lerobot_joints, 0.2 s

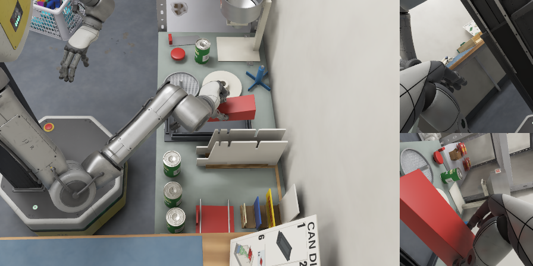R joints 24 30 -33 105 52 -51 -59, 656 -100 153, 58 11 -81, -1 99 13, 35, tips 12 13 134, 16 80 135, 7 48 68, -11 47 60. L joints -12 44 -40 136 83 -68 -72, 173 88 89, -19 -41 -89, 36 82 -45, 104, tips 9 10 133, 25 -112 135, 7 -113 135, -11 -113 131. Torso joints 819. Base. Camera 508 -772 1188, 6 49 -87, 100 -3 5
{"right_j1.pos": 23.9, "right_j2.pos": 29.9, "right_j3.pos": -33.1, "right_j4.pos": 104.6, "right_j5.pos": 51.8, "right_j6.pos": -50.8, "right_j7.pos": -59.2, "right_grip.pos": 34, "right_thumb_x.pos": 12.4, "right_thumb_y.pos": 13.0, "right_thumb_z.pos": 133.8, "right_index_x.pos": 16.3, "right_index_y.pos": 79.9, "right_index_z.pos": 135.2, "right_middle_x.pos": 6.6, "right_middle_y.pos": 48.2, "right_middle_z.pos": 68.3, "right_ring_x.pos": -10.7, "right_ring_y.pos": 46.8, "right_ring_z.pos": 60.4, "left_j1.pos": -11.7, "left_j2.pos": 43.8, "left_j3.pos": -39.8, "left_j4.pos": 135.5, "left_j5.pos": 82.6, "left_j6.pos": -68.0, "left_j7.pos": -71.6, "left_grip.pos": 100, "left_thumb_x.pos": 8.8, "left_thumb_y.pos": 10.0, "left_thumb_z.pos": 133.1, "left_index_x.pos": 24.9, "left_index_y.pos": -112.5, "left_index_z.pos": 134.8, "left_middle_x.pos": 6.5, "left_middle_y.pos": -112.7, "left_middle_z.pos": 135.3, "left_ring_x.pos": -11.3, "left_ring_y.pos": -113.3, "left_ring_z.pos": 131.3, "t1.pos": 818.9, "forward.pos": 0.0, "left.pos": 0.0, "turn_left.pos": 0.0}

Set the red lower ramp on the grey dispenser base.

{"right_j1.pos": 22.0, "right_j2.pos": 26.4, "right_j3.pos": -34.9, "right_j4.pos": 99.5, "right_j5.pos": 49.9, "right_j6.pos": -46.7, "right_j7.pos": -62.9, "right_grip.pos": 19, "right_thumb_x.pos": 13.4, "right_thumb_y.pos": 28.8, "right_thumb_z.pos": 132.1, "right_index_x.pos": 17.7, "right_index_y.pos": 65.8, "right_index_z.pos": 132.5, "right_middle_x.pos": 6.6, "right_middle_y.pos": 47.7, "right_middle_z.pos": 68.7, "right_ring_x.pos": -10.7, "right_ring_y.pos": 46.1, "right_ring_z.pos": 60.8, "left_j1.pos": -11.7, "left_j2.pos": 43.8, "left_j3.pos": -39.8, "left_j4.pos": 135.5, "left_j5.pos": 82.6, "left_j6.pos": -68.0, "left_j7.pos": -71.6, "left_grip.pos": 100, "left_thumb_x.pos": 8.8, "left_thumb_y.pos": 9.9, "left_thumb_z.pos": 133.1, "left_index_x.pos": 24.9, "left_index_y.pos": -112.5, "left_index_z.pos": 134.8, "left_middle_x.pos": 6.5, "left_middle_y.pos": -112.6, "left_middle_z.pos": 135.3, "left_ring_x.pos": -11.4, "left_ring_y.pos": -113.3, "left_ring_z.pos": 131.3, "t1.pos": 819.0, "forward.pos": -0.1, "left.pos": 0.1, "turn_left.pos": 0.0}
